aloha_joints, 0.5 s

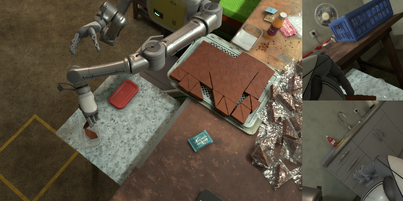R joints 30 13 -22 143 -14 -95 112, 585 -146 238, 75 63 -19, 64 -77 -6, 104, tips 9 -10 133, 25 112 135, 7 113 135, -11 113 131. L joints 98 14 -83 36 -129 96 -73, 821 61 108, 25 17 -95, -38 -89 -25, 10, tips 17 -31 122, 18 -69 124, 7 -46 78, -11 -44 70. Torso joints 453. Camera 995 509 1219, -35 -23 -91, -59 80 2
[1.718, 0.236, -1.456, 0.621, -2.253, 1.672, -1.266, 0.10, 0.017, -0.031, 0.122, 0.018, -0.069, 0.124, 0.007, -0.046, 0.078, -0.011, -0.044, 0.070, 0.529, 0.218, -0.386, 2.504, -0.253, -1.653, 1.962, 1.00, 0.009, -0.010, 0.133, 0.025, 0.112, 0.135, 0.007, 0.113, 0.135, -0.011, 0.113, 0.131, 0.453]

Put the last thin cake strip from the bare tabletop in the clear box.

[1.645, 0.161, -1.480, 0.518, -2.287, 1.583, -1.241, 0.09, 0.017, -0.032, 0.122, 0.018, -0.067, 0.123, 0.007, -0.047, 0.079, -0.011, -0.044, 0.070, 0.528, 0.219, -0.386, 2.505, -0.252, -1.651, 1.962, 1.00, 0.009, -0.010, 0.133, 0.025, 0.112, 0.135, 0.007, 0.113, 0.135, -0.011, 0.113, 0.131, 0.453]
